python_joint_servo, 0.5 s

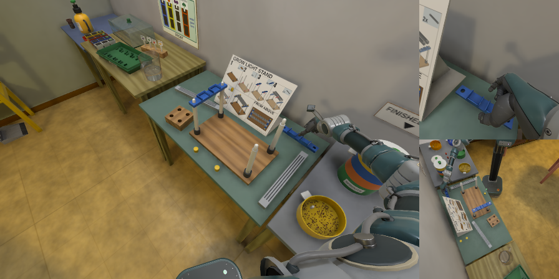R joints 28 65 -44 56 59 -27 60, 554 -610 85, 30 21 -93, 57 -82 0, 37, tips 15 11 124, 15 82 126, 6 43 75, -10 40 66, -22 39 60. Torso joints 784. Base. Head -15 52. Camera 125 -26 738, 59 -15 -79, -26 -97 0
arm.servo_j([0.487, 1.130, -0.761, 0.978, 1.022, -0.475, 1.048])
arm.gripper.move(0.037)
arm.move_thumb(0.015, 0.011, 0.124)
arm.move_index(0.015, 0.082, 0.126)
arm.move_middle(0.006, 0.043, 0.075)
arm.move_ring(-0.010, 0.040, 0.066)
arm.move_little(-0.022, 0.039, 0.060)
torso.move(0.784)
base.move(0.000, 0.000, 0.000)
head.move(-0.261, 0.908)

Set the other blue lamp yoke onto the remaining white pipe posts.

arm.servo_j([0.515, 1.037, -0.737, 0.889, 0.778, -0.530, 1.297])
arm.move_middle(0.006, 0.043, 0.074)
arm.move_ring(-0.010, 0.040, 0.065)
